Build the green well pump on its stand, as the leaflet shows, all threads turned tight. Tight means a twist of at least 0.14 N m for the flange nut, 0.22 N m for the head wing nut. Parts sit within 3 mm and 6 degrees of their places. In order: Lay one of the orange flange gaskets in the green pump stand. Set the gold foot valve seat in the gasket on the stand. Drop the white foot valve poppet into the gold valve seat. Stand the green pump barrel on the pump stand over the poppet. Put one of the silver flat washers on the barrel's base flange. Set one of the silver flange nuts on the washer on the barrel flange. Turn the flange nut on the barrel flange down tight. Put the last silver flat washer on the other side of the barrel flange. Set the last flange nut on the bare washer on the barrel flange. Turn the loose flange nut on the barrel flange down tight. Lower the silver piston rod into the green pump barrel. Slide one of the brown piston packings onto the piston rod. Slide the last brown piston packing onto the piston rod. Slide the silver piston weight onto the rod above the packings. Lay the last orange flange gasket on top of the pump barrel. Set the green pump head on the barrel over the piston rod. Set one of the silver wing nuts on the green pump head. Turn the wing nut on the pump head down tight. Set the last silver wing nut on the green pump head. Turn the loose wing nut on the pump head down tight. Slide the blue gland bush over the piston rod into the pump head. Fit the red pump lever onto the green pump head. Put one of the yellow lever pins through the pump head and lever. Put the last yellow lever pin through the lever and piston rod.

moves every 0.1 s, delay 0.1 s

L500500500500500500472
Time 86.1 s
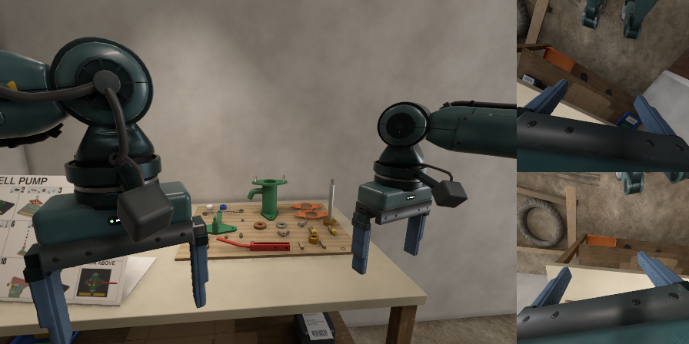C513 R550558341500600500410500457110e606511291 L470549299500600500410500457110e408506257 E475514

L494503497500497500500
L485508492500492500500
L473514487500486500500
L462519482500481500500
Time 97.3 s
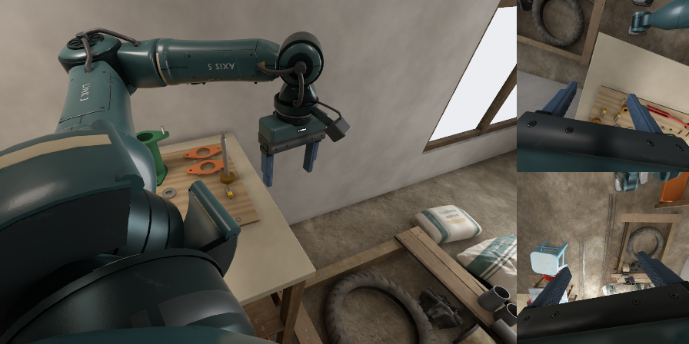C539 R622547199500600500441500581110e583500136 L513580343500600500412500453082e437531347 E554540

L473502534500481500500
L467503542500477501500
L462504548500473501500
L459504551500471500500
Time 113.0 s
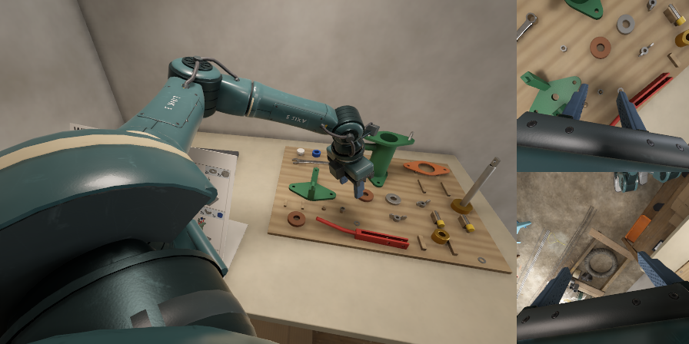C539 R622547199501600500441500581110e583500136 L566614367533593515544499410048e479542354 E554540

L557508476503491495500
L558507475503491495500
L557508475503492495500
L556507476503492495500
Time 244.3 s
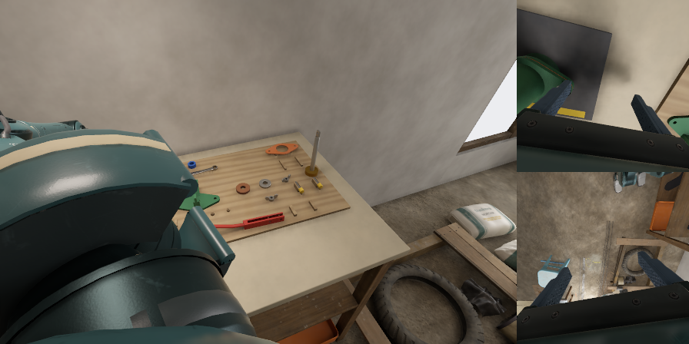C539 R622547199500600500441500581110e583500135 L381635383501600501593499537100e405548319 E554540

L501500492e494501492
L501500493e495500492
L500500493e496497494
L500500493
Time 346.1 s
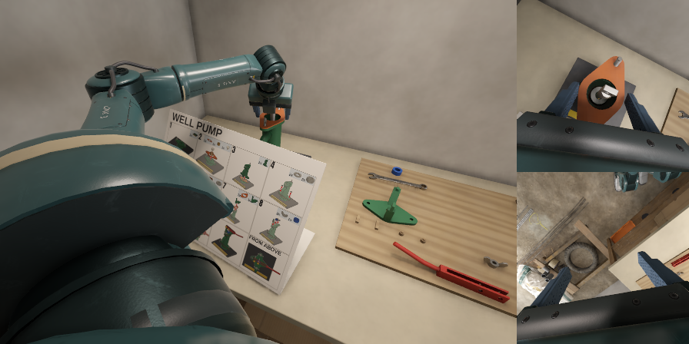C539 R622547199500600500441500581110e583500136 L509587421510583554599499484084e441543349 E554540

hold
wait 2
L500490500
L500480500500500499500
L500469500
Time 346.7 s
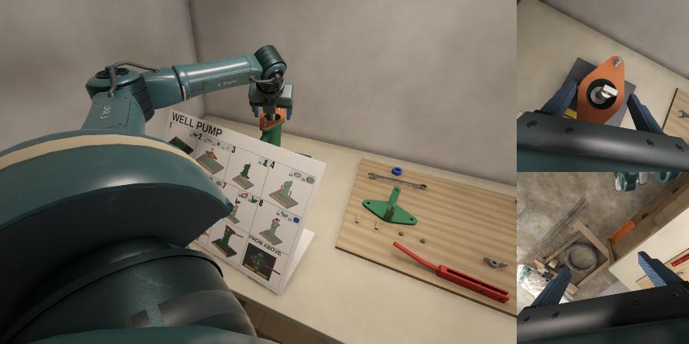C539 R622547199500600500441500581110e583500135 L509585421510583554599499484084e441542349 E554540

L500464500
L501461500
L501465500500500500460
L500472500500500500460
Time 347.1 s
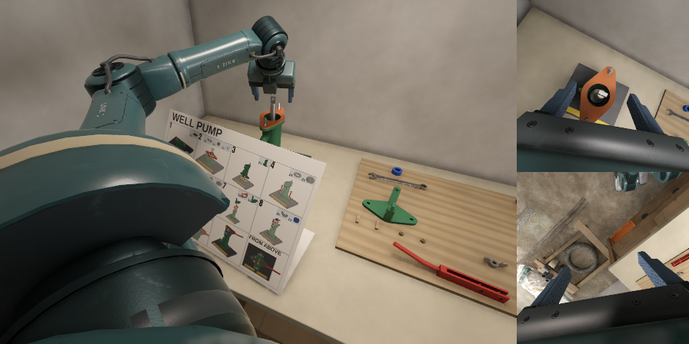C539 R622547199500600500441500581110e583500136 L509570421510583554599498484084e442540350 E554540

L500480500500500500460
L500489500500500500461
hold
hold
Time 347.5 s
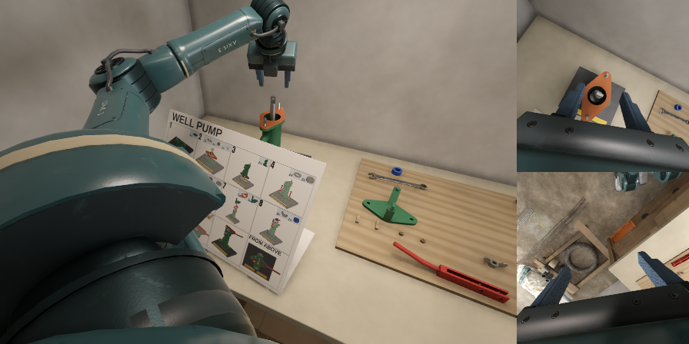C539 R622547199500600500441500581110e583500136 L509563421511583554599498483049e444539350 E554540

hold
hold
hold
B500500497
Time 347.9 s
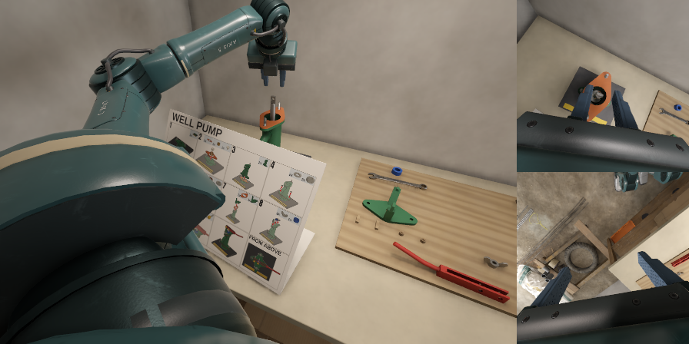C539 R622547199500600500441500581110e583500136 L509563421511583554599498483033e444539350 E554540

B500500490
B500500478
B500500466
B500500455
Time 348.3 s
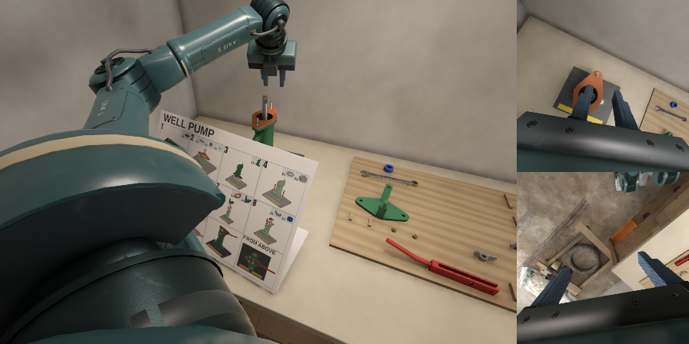C539 R622547199500600500441500581110e583500136 L509563421511583554599498483033e444539350 E554540

B499501445
B499501436
B499501429
B500500424
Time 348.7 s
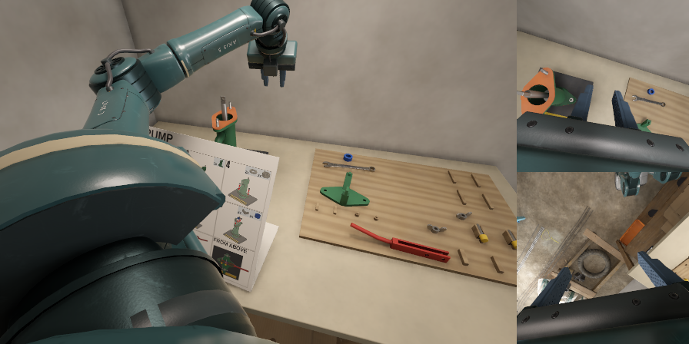C539 R623547199501600500441500581110e583500135 L509563421511583554599498483033e444539350 E554540

B500500421
B500500419
B499501419
B499501422
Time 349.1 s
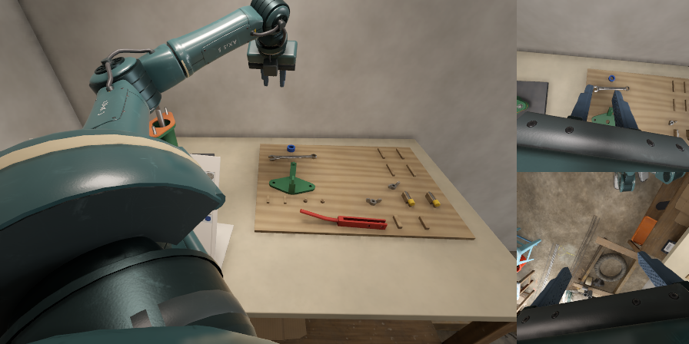C539 R622547199500600500441500581110e583500136 L509563421510583554599498484033e444539350 E554540

B499501425
B500500431
B500500438
B500500446
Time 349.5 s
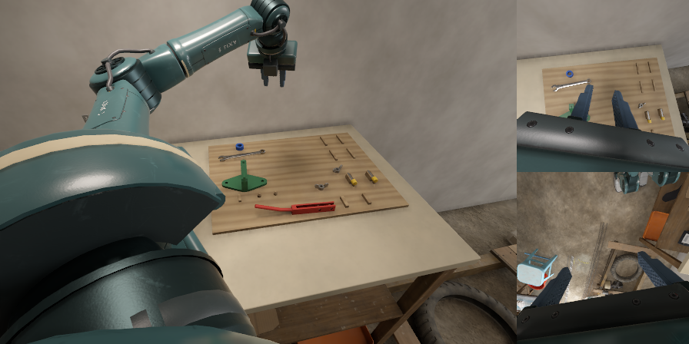C539 R622547199500600500441500581110e583500135 L509563421510583554599498484033e444539350 E554540

B500501455
B500500468
B500500479
hold
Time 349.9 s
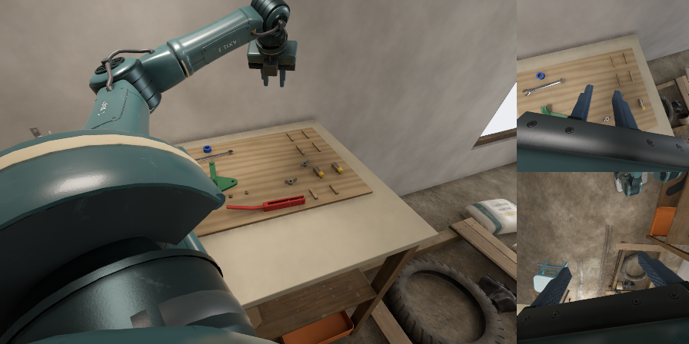C539 R622547199500600500441500581110e583500135 L509563421510583554599498484033e444539350 E554540

hold
hold
hold
hold
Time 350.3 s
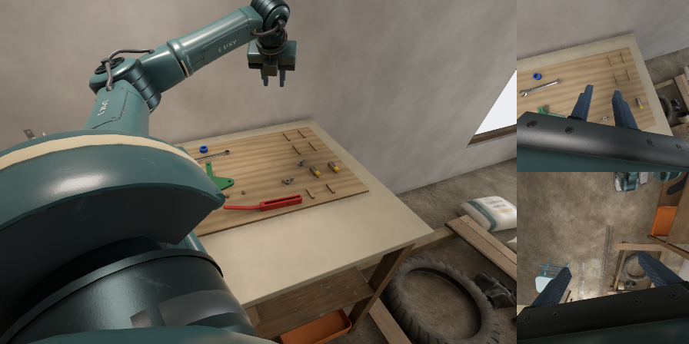C539 R622547199500600500441500581110e583500136 L509563421511583554599498484033e444539350 E554540

L492508494496498501500
L482518487490496502500
L472529480485493503500
L466536475481492502500
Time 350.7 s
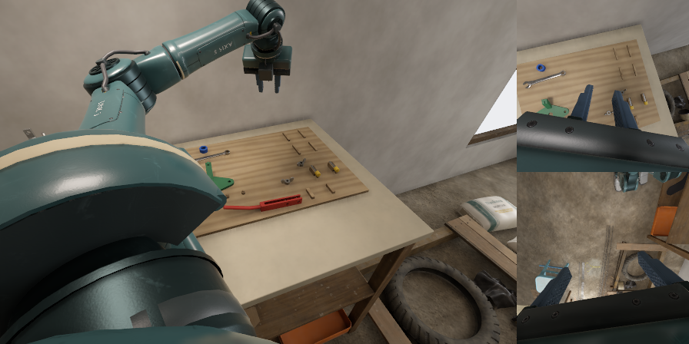C539 R622547199500600500441500581110e583500136 L503570416506589544599499489033e440540349 E554540

L461541471478491502500
L458543468476490501500
L458543467475489500500
L458543467475489499500
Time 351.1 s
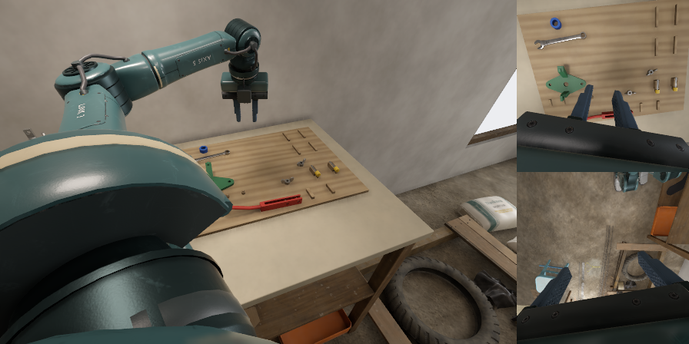C539 R622547199500600500441500581110e583500136 L486588403501599513600499504033e431539344 E554540

L460542468475490498500
L461541468476490498500
L465537471478491497500
L470532475481492497500
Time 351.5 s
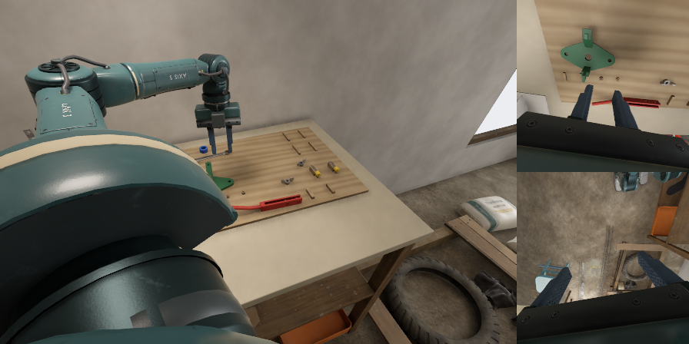C539 R622547199500600500441500581110e583500136 L470605390505598479598499518033e425538340 E554540

L479526483487494498500
L488521491493497499500
L496512496
hold
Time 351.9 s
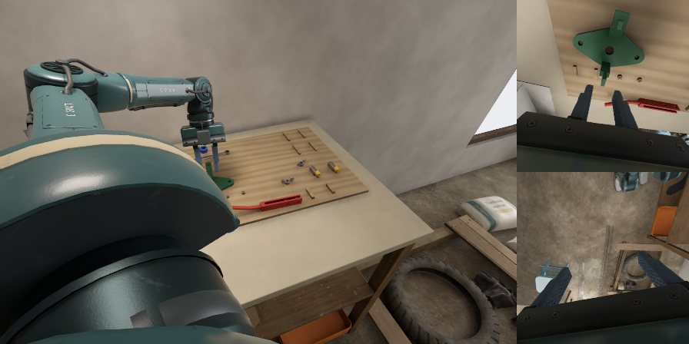C539 R622547199500600500441500581110e583500135 L464614385509594467597499524033e425538340 E554540

hold
hold
L500511501
L500523501
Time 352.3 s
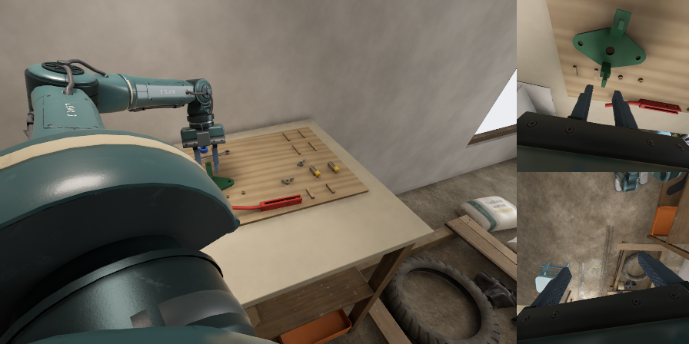C539 R622547199500600500441500581110e583500136 L464615385509594467597499524033e425539341 E554540

L500531500
L500531500
L500528500
L500523500
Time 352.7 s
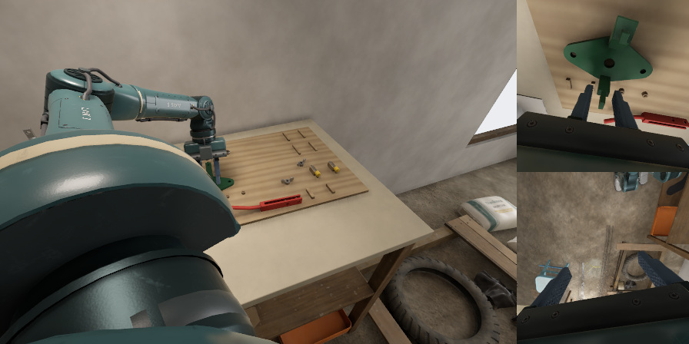C539 R622547199500600500441500581110e583500136 L464627385509594467597499524033e429542343 E554540

L500513500
L500504500
hold
L500500500500500500467
hold
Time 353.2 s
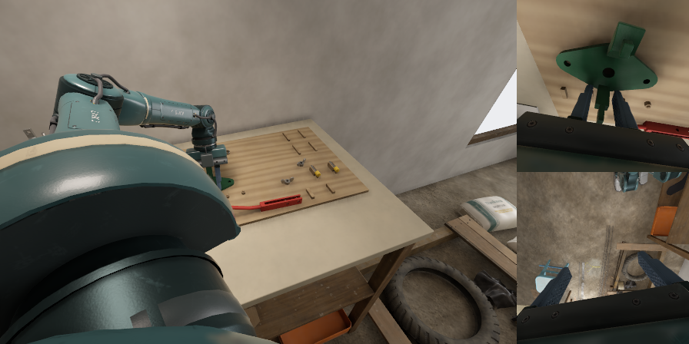C539 R622547199500600500441500581110e583500136 L464631385509594467597499524032e430544344 E554540

hold
hold
hold
hold
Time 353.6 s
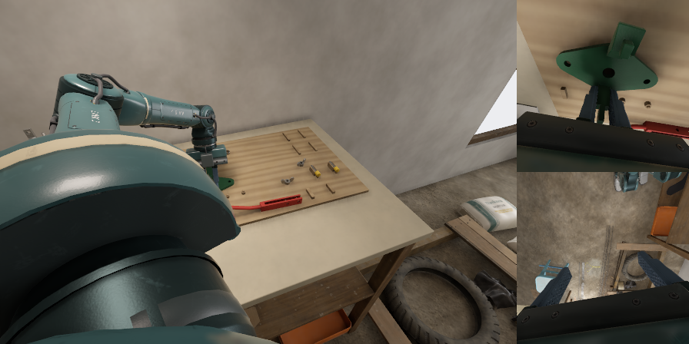C539 R622547199500600500441500581110e583500136 L464631385509594467597499524018e430544344 E554540

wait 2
L500487500
L497474500500501500500
L481464498501507499500
L463461495500514499500
L450460494500519500500e473481480
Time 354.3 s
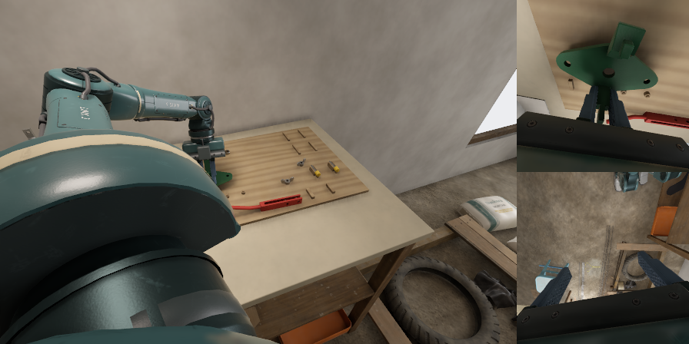C539 R622547199500600500441500581110e583500135 L459621384507594466599499517018e423538339 E554540

L445461493500521500500
L443461491500522500500
L442460491500522500500
L443460492501522500500
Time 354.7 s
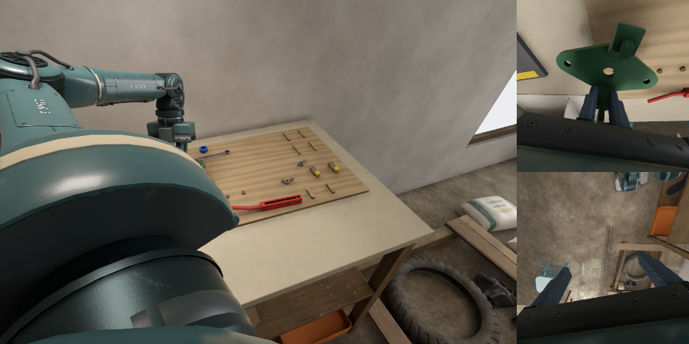C539 R623547199500600500441500581110e583500135 L436605381497594466599499486018e414530330 E554540

L443461493501522500500
L444461493500521500500
L444461493500521500500e486487477
L444461493500522501500e488487477
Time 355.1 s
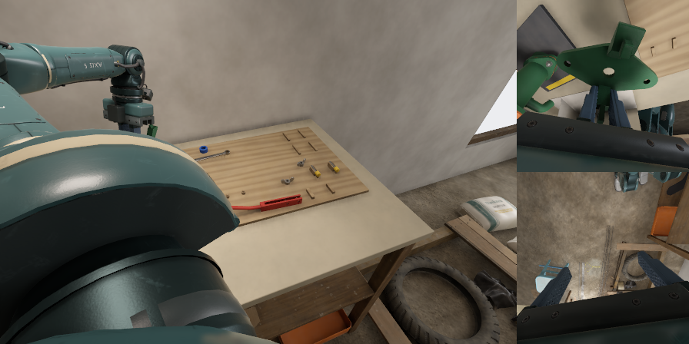C539 R622547199500600500441500581110e583500135 L412589377486594469590499456018e407523320 E554540

L445462493501522500500e490487479
L445461493500522500500e492487480
L444461493500522500500
L444464494501522500500
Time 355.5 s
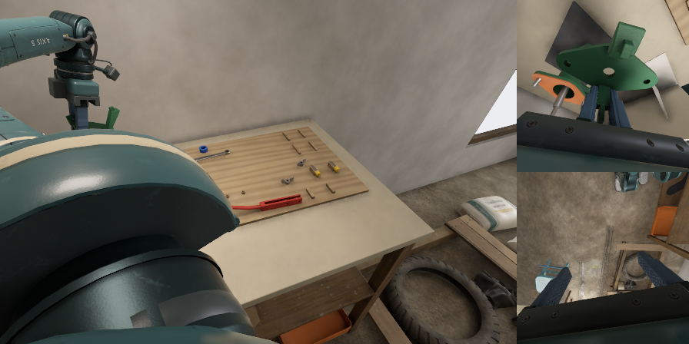C539 R623547199501600500441500581110e583500135 L388573374477594475572499430018e404518312 E554540

L443468494501523500500
L446478493500522500500
L450490494500520500500
L467504497500514500500
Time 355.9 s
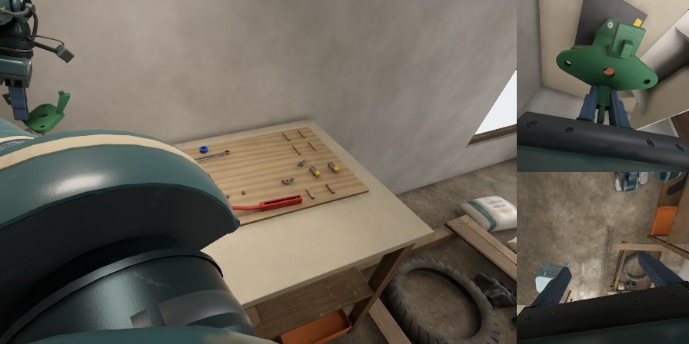C539 R622547199500600500441500581110e583500136 L365563372470594484546500411018e402516308 E554540

L484512499500508500500
L496510501
hold
L501499500501500499500
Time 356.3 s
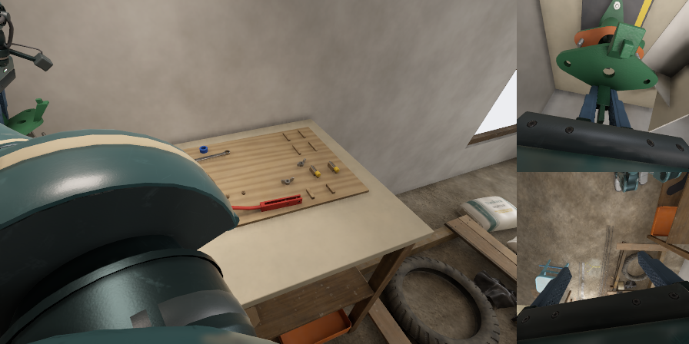C540 R623547199500600500441500581110e583500135 L358566371468594487537500407018e402517307 E554540

hold
hold
hold
L501501500
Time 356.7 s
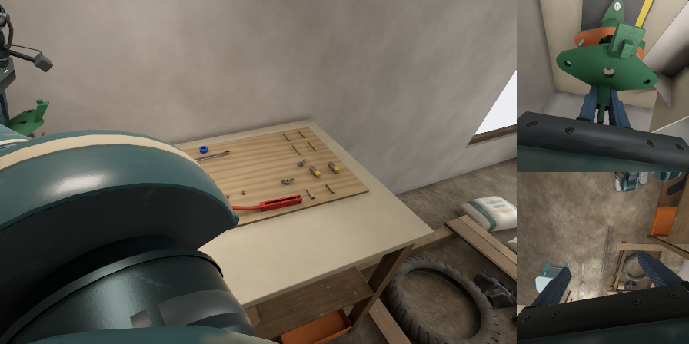C539 R623547199500600500441500581110e583500135 L358567371469594488537500407018e402517307 E554540

L501503500501501499500
L501504500
L501504499
L501504499
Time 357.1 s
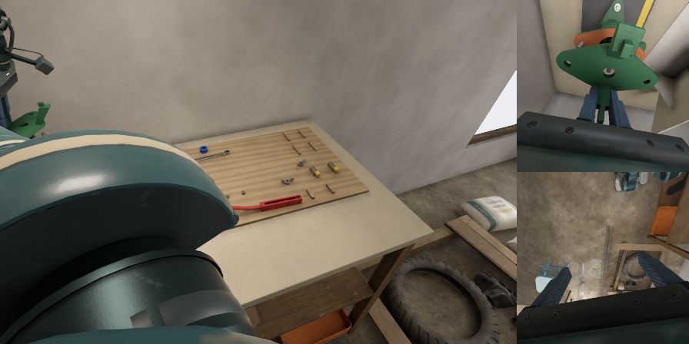C539 R623547199501600500441500581110e583500135 L358569371469594489536500407018e401518307 E554540

L501504500
L501504500
L501504500
L501504499
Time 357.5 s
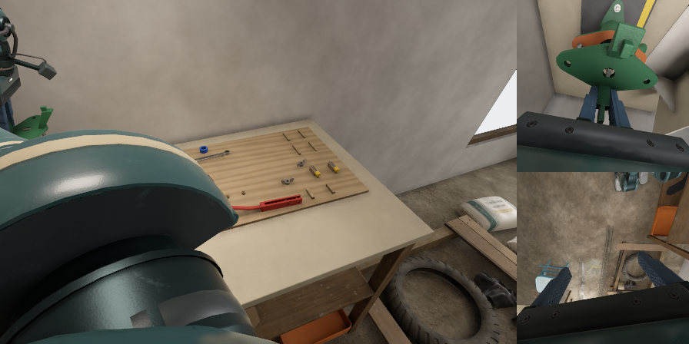C539 R623547199500600500441500581110e583500135 L358571371469594489536501407018e401519306 E554540

L501504499e498506499
L501504500
L501503500
L501503500
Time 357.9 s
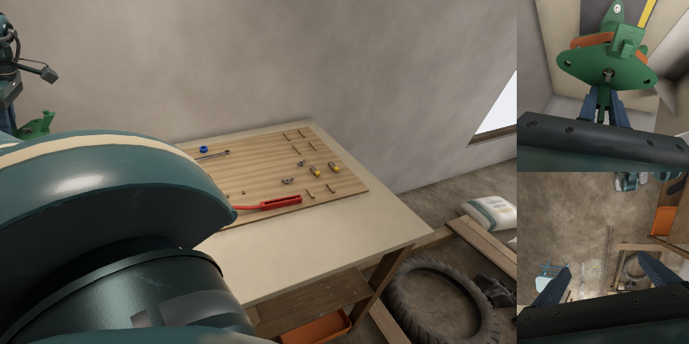C539 R623547199500600500441500581110e583500135 L358574371469594489536501407018e400521306 E554540

L500504499
L500504499
L501504500
L501504500
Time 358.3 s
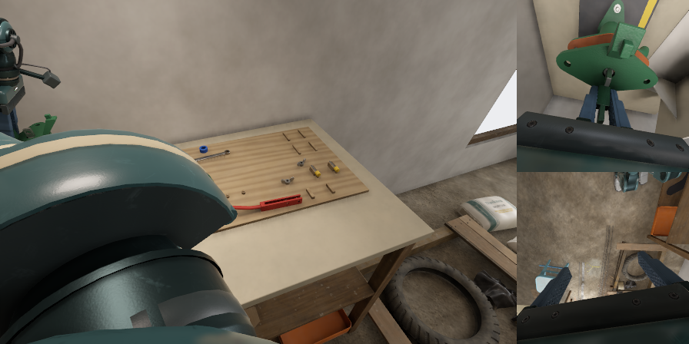C539 R623547199501600500441500581110e583500135 L358576371469594489536501407018e400522306 E554540

L501504500
L500504499
L501504500
L501504500
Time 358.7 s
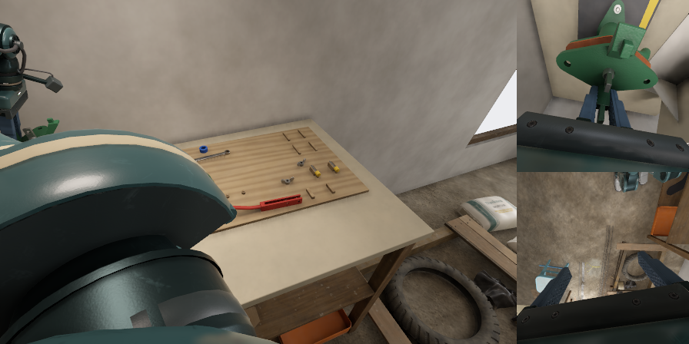C539 R623547199501600500441500581110e583500135 L358579371469594489536501407018e400523306 E554540

L501504500
L500504499
L501504500
L501503500
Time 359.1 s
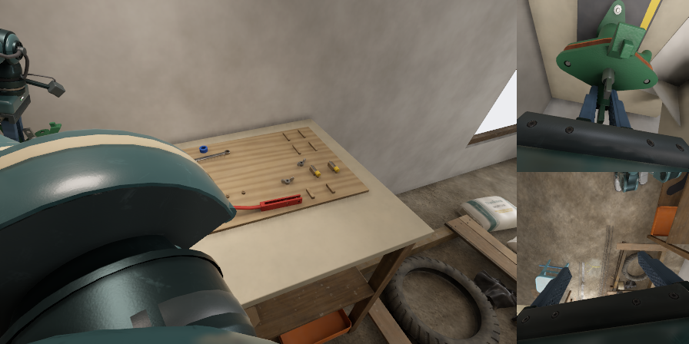C539 R623547199500600500441500581110e583500135 L358581371469594489536501407018e400523306 E554540

L501504500
L501504499
L501504500
L501503500
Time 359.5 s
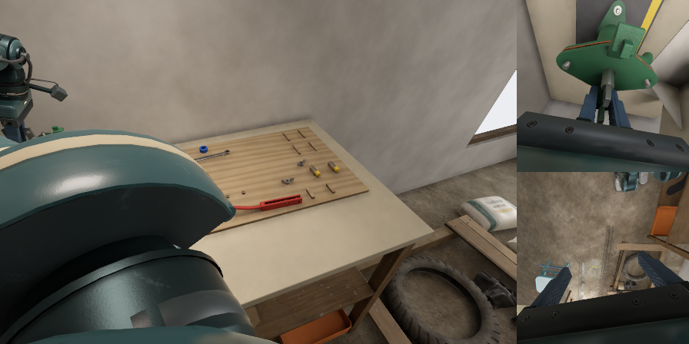C539 R623547199500600500441500581110e583500135 L358584371469594488536501407018e399524306 E554540

L501503500
L501502500
hold
hold
